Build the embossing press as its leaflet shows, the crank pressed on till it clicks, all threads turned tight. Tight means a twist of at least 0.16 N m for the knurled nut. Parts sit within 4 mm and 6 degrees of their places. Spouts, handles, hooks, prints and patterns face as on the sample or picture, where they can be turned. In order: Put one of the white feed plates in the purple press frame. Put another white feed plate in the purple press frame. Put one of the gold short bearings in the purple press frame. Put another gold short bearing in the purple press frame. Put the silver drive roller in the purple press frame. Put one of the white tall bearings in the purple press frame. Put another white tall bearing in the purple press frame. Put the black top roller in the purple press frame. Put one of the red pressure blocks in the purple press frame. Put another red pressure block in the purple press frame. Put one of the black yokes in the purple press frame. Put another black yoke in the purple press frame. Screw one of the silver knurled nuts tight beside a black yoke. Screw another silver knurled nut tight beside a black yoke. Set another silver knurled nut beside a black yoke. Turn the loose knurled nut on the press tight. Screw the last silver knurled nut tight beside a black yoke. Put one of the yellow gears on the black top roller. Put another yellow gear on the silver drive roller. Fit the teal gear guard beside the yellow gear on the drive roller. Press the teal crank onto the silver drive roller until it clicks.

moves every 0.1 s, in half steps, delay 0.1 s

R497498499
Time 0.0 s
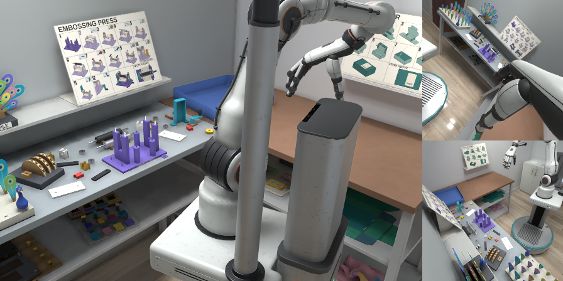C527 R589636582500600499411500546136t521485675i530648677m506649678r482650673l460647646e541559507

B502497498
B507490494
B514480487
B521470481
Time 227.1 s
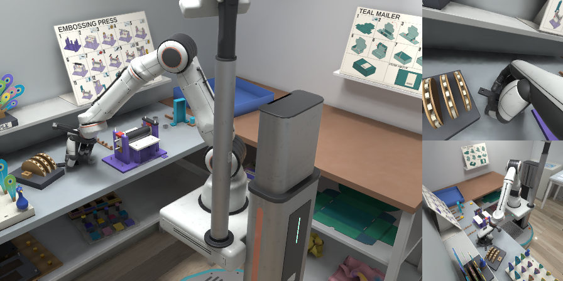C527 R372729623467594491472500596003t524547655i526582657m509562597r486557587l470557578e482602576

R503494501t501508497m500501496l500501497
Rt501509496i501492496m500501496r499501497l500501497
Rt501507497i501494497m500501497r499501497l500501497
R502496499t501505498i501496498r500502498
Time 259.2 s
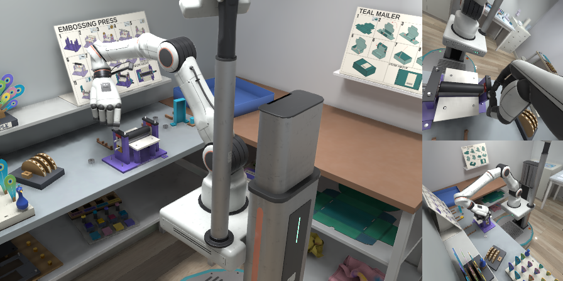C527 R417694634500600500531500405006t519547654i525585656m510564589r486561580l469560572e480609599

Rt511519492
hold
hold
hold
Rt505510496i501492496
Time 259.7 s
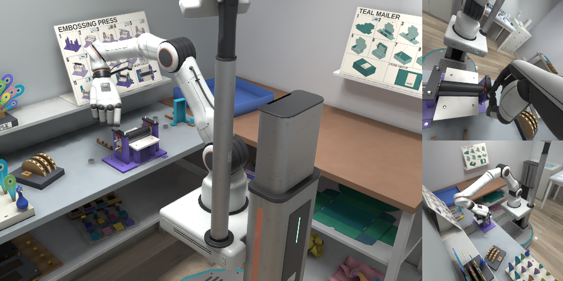C527 R417694634500600500532500405006t520547654i525585656m510564589r486561580l469560572e479610599

Rt499500500i500499500
Rt500499500i500501500
Rt501498500i500502500
Rt502498500i500502500
Rt501497500i500502500
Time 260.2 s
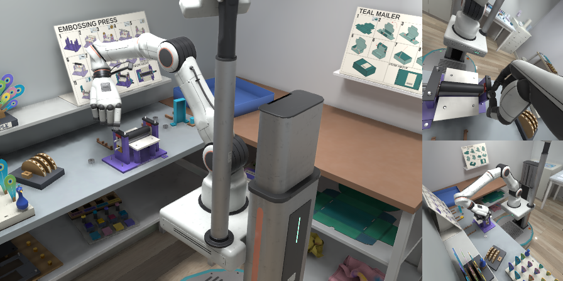C527 R417694634500600500532500405009t519545654i525587657m510564589r486561580l469560572e480610599

Rt502493500i499508500m500499506r500497504l501498504
Rt503494500i499507500m499499508r500495505l500498504
Rt503498500i499504500m499500508r500498508l501497508
Rm500500508r500499505l500499505
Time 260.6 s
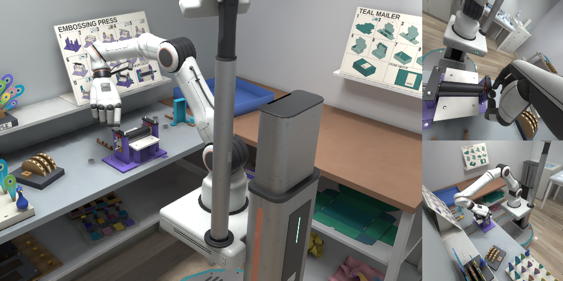C527 R417694634500600500532500405018t522538654i524594657m509563595r486558583l469558575e479610599

R502496499m500499507r500499504l500500504
R502490499501498502500m500499505r500500503l501500502
R499480498503490503500r500500503l501500502
R496474495506478504500m500500502r500500503l501500502
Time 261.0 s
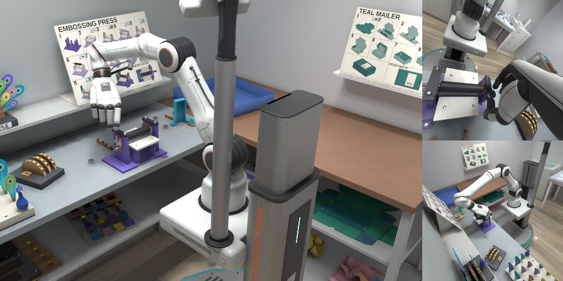C527 R417694634500600500532500405018t524539654i524594657m509562604r486556590l469557581e480609599

R490474493510466507500t500499500m500500501r500500503l500500502
R488476492513458509500r500501502l500499502
R488478492516452510500
R488478492515450509500
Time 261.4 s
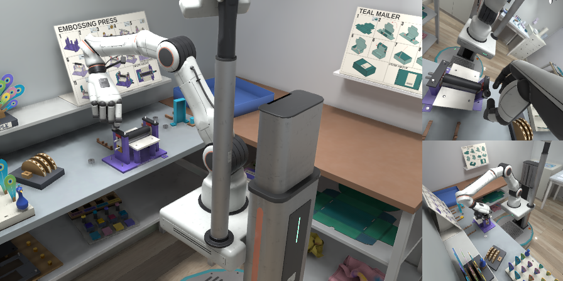C527 R415689633494600506553508416018t523538654i524594657m509562605r486557593l469556584e480608595

R486478493514450507500
R486480493511450506500
R486484493511450504500
R486488493511450504500
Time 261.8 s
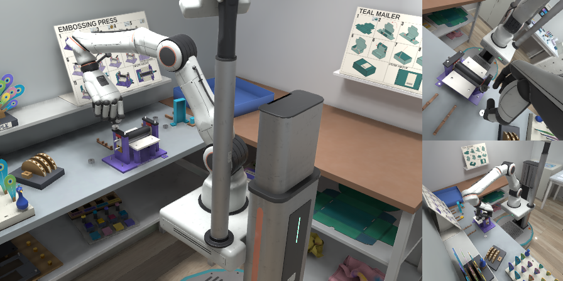C527 R411684632484598511580520443018t523538654i524594657m509562605r486557594l469555585e481605588

R482492495511450504500
R480494494508450503500
R480498494507448501500
R480500496509448500500
